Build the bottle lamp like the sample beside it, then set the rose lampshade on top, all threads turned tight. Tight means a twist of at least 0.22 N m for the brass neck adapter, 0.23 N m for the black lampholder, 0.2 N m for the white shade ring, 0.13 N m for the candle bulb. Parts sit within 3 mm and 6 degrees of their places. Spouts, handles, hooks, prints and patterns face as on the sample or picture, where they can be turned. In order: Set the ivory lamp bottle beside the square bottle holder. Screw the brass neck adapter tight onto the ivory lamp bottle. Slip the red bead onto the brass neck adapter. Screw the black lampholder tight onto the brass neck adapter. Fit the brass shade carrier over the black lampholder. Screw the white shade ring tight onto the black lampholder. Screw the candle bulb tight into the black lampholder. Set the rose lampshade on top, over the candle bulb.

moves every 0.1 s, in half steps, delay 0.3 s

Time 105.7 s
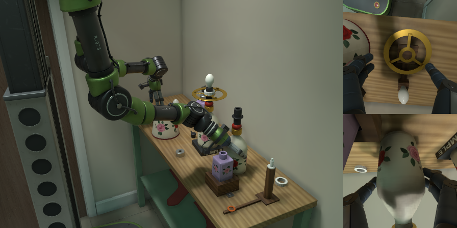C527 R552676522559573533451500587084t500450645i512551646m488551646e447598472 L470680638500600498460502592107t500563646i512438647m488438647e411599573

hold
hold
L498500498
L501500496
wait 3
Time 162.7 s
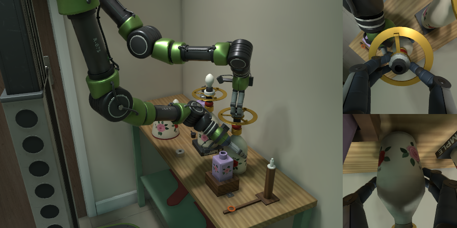C527 R552676522559573533452500588084t500450645i512551646m488551647e448599471 L553635523495600495553507584035t500526644i512474646m488475646e465578546

L500498500499640496500
L500496500499602496500
L500496500499560496500
hold
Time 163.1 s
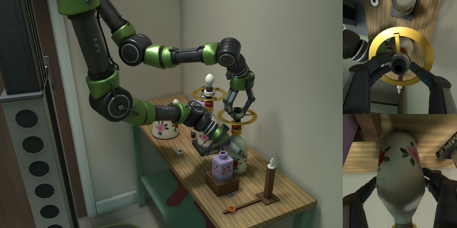C527 R552676522560573533452500588084t500450645i512551646m488551647e448599471 L553635523493600499597507522035t500526644i512474646m488475646e458584551

hold
hold
L498496502
Lt500488496i500511497m500508498
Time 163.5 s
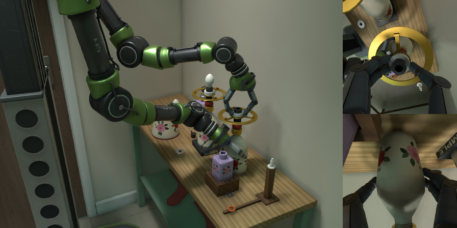C527 R552676522560573533452500588084t500450645i512551646m488551647e448599471 L553635523494600501599506487035t500526645i512474646m488475646e457585553

Lt500496499i500504499m500503499
Lt500501500i500499500m500499500
Lt500502500i500498500m500498500
L498496502500494500500t500503500i500497500m500497500
L498496502500456500500t500504500i500496500m500496500
L498496502500414500500t500507500i500493500m500491500
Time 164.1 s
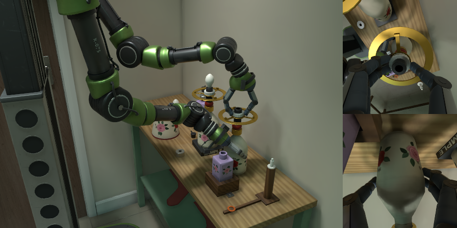C527 R552676522559574532452500588084t500450645i512551646m488551647e448599471 L553635522494600501599506486039t500529645i512472646m488474646e457585553

L498496502500380500500
L500494502502364498500
L499494504502356498500
L500496502502354498500t500501501
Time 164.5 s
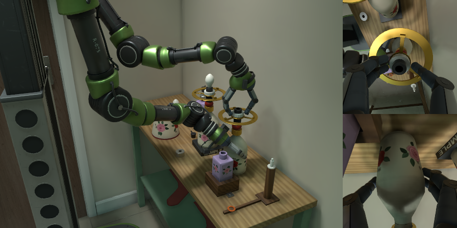C527 R552676522559574533452500588084t500449645i512551646m488551647e448599471 L553635523493600498598507521051t500535645i512466646m488467646e459584551

L497496504502354498500
L497496504502354498500
L497496504502354498500
L495496503502354500500
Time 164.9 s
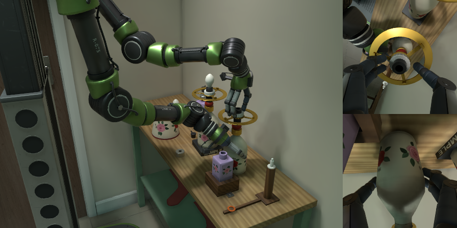C527 R552676522559574533452500588084t500450645i512551646m488551647e448599471 L553634523496600494554507584055t500537645i512465646m488464646e466577545

L495496503502354500500
L495496503502354502500
L495496503504356503500
L493496503502356502500
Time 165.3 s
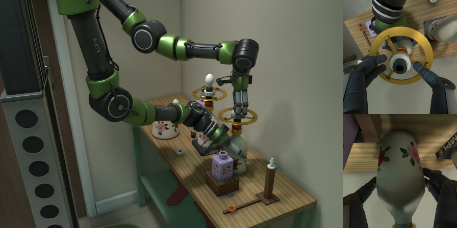C527 R552676522559574533452500588084t500450645i512551646m488551647e448599471 L553634523501600493478507597055t500537646i512465646m488464646e476565542

L491494503502354502500
L491496503502354502500
L494494501502354502500
L494496501500354502500
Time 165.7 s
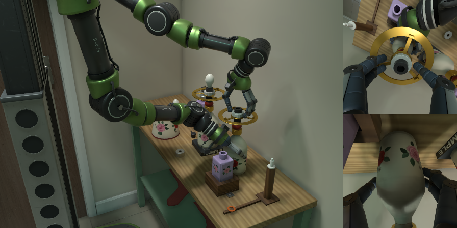C527 R552676522559574533452500588084t500450645i512551646m488551647e448599471 L553634522505600497411506545055t500537646i512465646m488464646e487551542

L492496501500354502500
L492496501500354500500
L492496501498354500500
L494498501498354502500
